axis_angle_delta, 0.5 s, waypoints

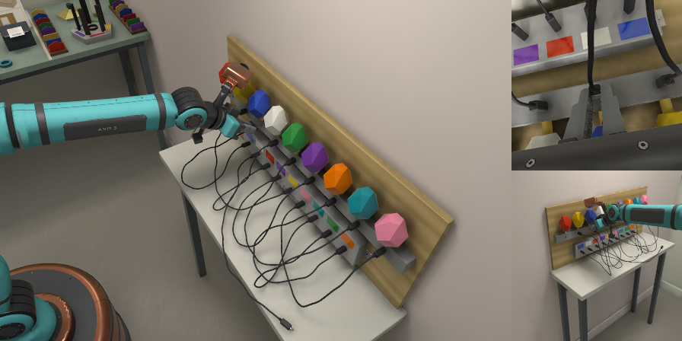R 822 235 1025, 73 29 -62, -37 93 0, 11. Camera 682 -624 1761, 13 68 -72, 98 -18 0

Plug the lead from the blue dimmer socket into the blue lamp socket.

position: 1.6 0.7 -0.1; rotation: -0.41 0.91 0.00 1.8; gripper: 0.0
